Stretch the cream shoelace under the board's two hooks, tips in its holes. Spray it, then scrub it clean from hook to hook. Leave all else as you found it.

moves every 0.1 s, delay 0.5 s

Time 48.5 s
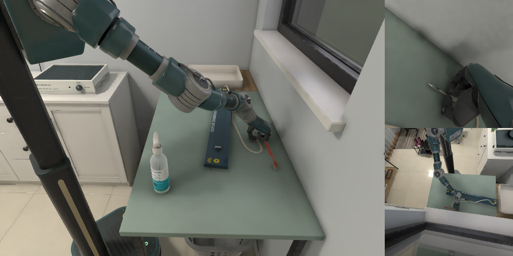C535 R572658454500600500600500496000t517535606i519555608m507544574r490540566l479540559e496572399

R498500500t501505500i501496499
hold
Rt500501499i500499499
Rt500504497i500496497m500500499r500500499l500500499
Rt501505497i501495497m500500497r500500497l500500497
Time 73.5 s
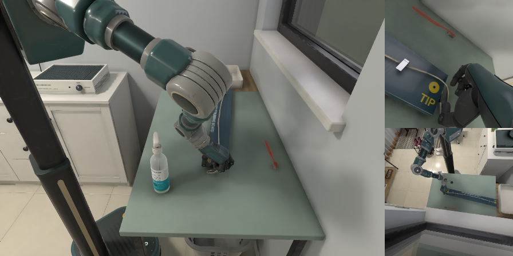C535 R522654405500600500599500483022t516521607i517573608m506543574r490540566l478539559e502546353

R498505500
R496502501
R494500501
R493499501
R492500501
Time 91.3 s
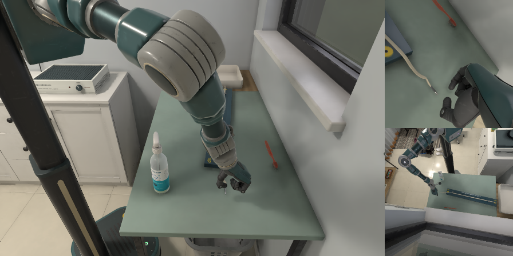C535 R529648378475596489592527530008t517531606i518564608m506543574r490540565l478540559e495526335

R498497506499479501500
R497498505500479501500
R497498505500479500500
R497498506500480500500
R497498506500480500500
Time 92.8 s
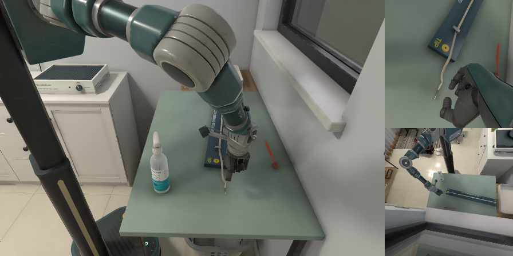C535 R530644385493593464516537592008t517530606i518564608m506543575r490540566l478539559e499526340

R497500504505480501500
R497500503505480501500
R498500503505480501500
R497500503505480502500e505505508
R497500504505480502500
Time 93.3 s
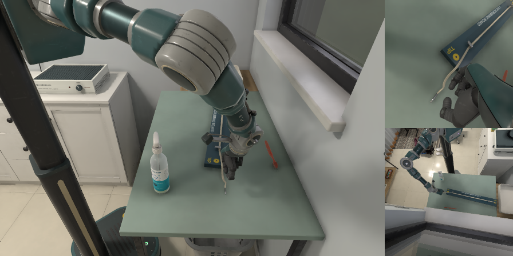C535 R529644387503596471482529594008t517530606i518564608m506543575r490540566l478539559e500528341

R499500503505481502500
R498501503505481502500
R497502501505480503500
R497502501504480503500
R498503500503480504500
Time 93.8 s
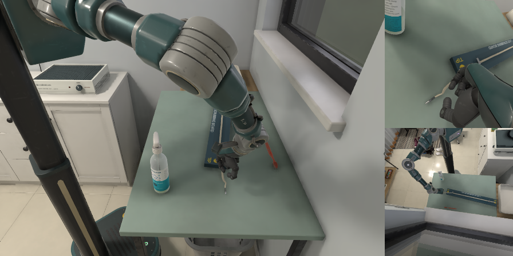C535 R529645389509598482449520584008t517530606i518564608m506543575r490540566l478539559e501530344

R498503500502480504500
R498503500502481504500
R498503500502481504500
R498503500502481504500e506510519
R498503500502481504500
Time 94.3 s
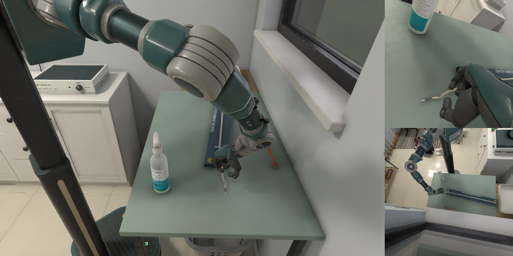C535 R528646390508599493422511562008t517530606i518564608m506543575r490540566l478539559e503535349

R498502500502485503500
R498502500501489503500
R498501500501494502500
hold
hold
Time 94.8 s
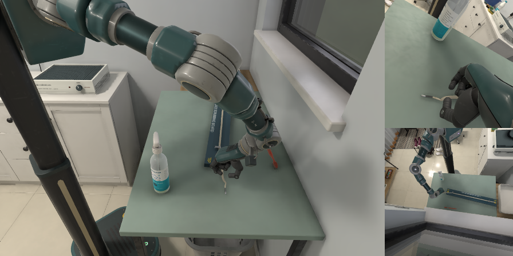C535 R528648390502600499405503532008t517530606i518564608m506543575r490540566l478539559e506539357

hold
R499505501
R500512502
R500515502
R499514501
R498513500
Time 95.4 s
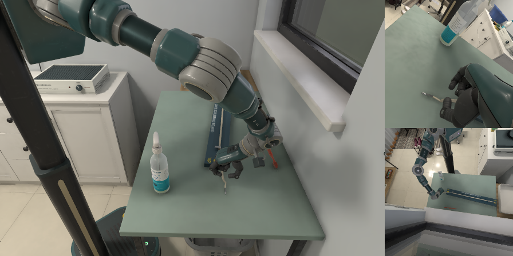C535 R528649390499600501402499522008t517530606i518564608m506543575r490540566l478539559e507541359

R498512500
R498507501500500499500
hold
hold
hold
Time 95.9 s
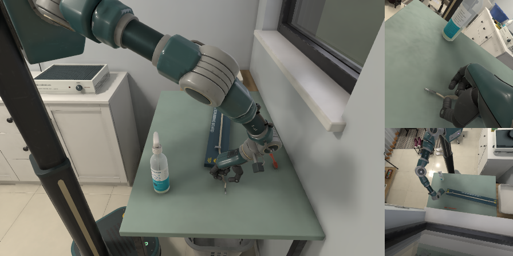C535 R528656391499600501403499522008t517530606i518564608m506543575r490540566l478539559e506547364

hold
R499499500
R499501500
R499503500
R498504500
R498503500
R498499500
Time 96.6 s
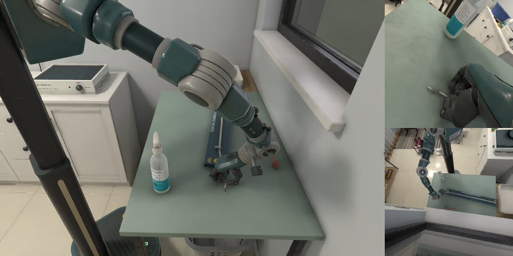C535 R528658391500600501403500522008t517530606i518564608m506543575r490540566l478539559e506549365

hold
hold
hold
hold
hold
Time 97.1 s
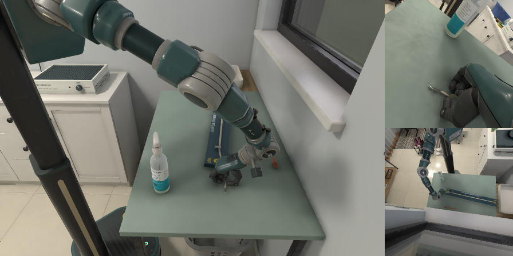C535 R528659391500600501402500522008t517530606i518564608m506543575r490540566l478539559e506550366

Rt500501500i500499500
Rt500505500i501495500
hold
Ri501495500
Ri500495500
Rt500501500i500495500
Rt500501500i500495500
Rt500502500i501495500
Rt500503500i501495499
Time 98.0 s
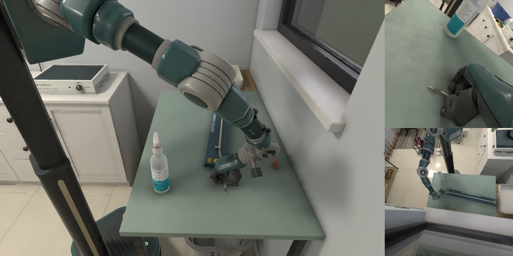C535 R528659391500600501402500522002t517535606i518560608m506543575r490540566l478539559e506550366

Rt500503500i501495499
Rt500504500i500495499
R499500501t500505500
Rt500502499i500499499
Rt501503498i501497498m500500499r500500499
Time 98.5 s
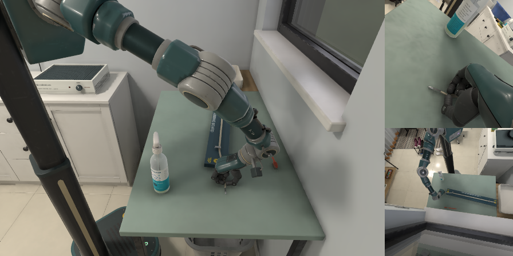C535 R528659391500600501403500522000t517537606i519553608m506543575r490540566l478539559e506550366

R498501500t501505496i501495496m500500497r500500497l501500497
Rt501505497
Rm500500497r500500497
R498499500m500500497r500500497l501501498
R499493501m500500497l501501498
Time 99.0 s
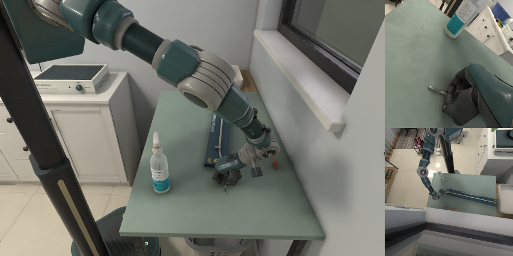C535 R528659391500600501403500522000t517538607i519551608m506543575r490540566l478539559e506550366

R500486503499502499500m500500497r500500497l500500498
R499482504498506499500m500500497r500500497l500500498
R498482504498510498500m500500497
R497484505499515497500m500500497r500501498l500501498
R497486505499518497500m500501498
R496487505499519497500l500501499
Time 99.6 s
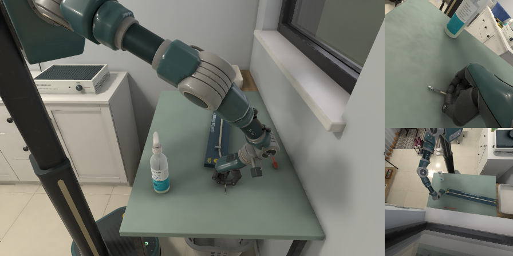C535 R528657391500600500403500522000t518538607i519550608m507543569r490540561l479540555e506548364

R497487505498519497500m500501499r499502499
R497488505497519496500
R497491505496519496500e498487489
R497493505495519496500
R498495506494519496500
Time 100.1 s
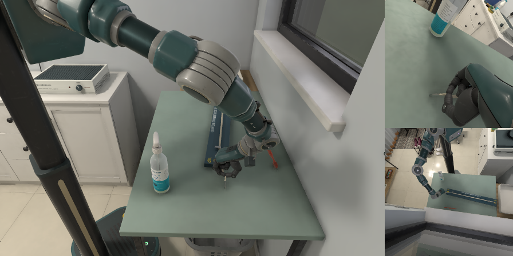C535 R528650394504600497411505544000t518538607i519550608m507544565r490541558l479540552e505540355

R498496505494518495500
R498496505493518495500
R498495505493518495500
R497495505493518496500
R498495505494518495500
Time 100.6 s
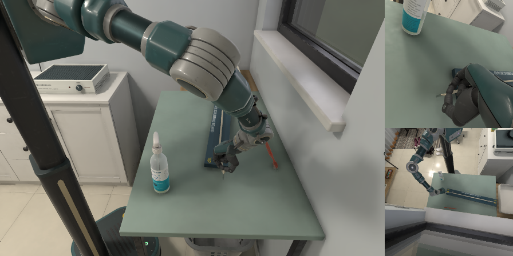C535 R528645396508599488431514571000t517538607i519550608m507545564r490542557l478541552e503534349

R498496506493518495500
R498497505494518496500
R499497506495519497500
R499497504497520499500
R499497504499520499500e502497502
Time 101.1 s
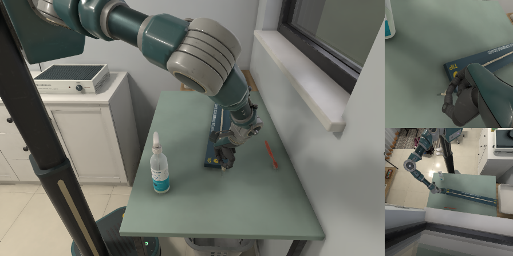C535 R527643398510595472462530587000t517538607i519550608m507545564r490542557l478541552e503530347

R499498502499520500500
R499497504500520500500
R499497503500520500500
R499498503500520500500
R499498503500520500500
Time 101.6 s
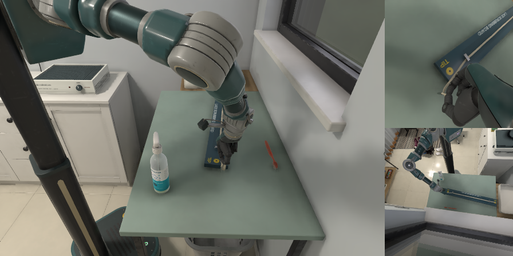C535 R528642400503593463491537592000t517538607i519550608m507545564r490542557l478541552e504528347

R499498503500520500500
R500497503499520500500
R500497502499520500500
R499498503500520499500
R498498503501520498500
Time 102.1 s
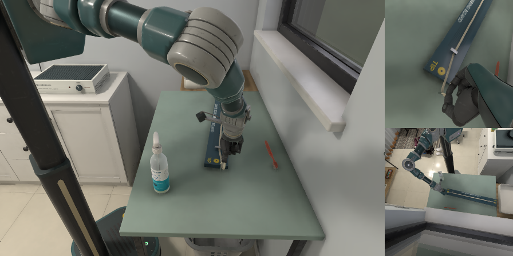C535 R527641401490593464523538590000t517538607i519550608m507545564r490542557l478541552e503527346

R497498503503519496500
R497498503504519494500
R496499503504519494500
R497499504504519494500
R497499504504518493500
